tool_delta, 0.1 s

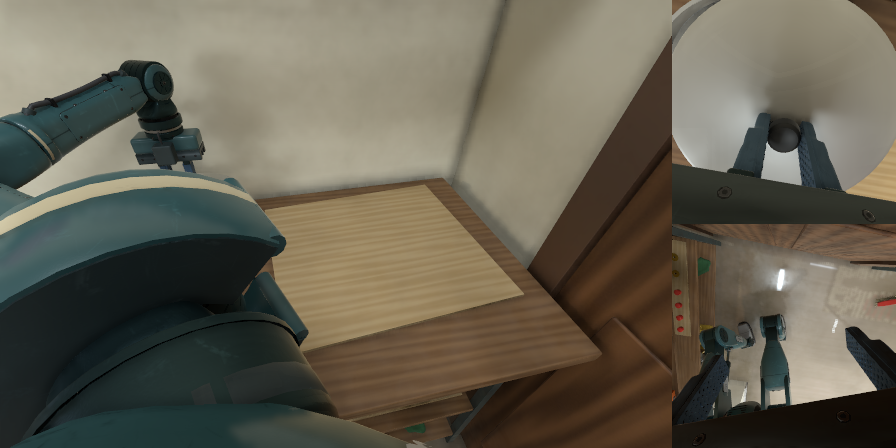R 390 233 -106, 0 100 0, 57 0 -82, 110. L -312 350 521, 1 100 -6, 98 1 19, 27. Base. Head 55 40. Camera 485, 0 65 76, 100 0 0

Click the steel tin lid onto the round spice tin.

R500500500 L501471504500500500473 B500500500
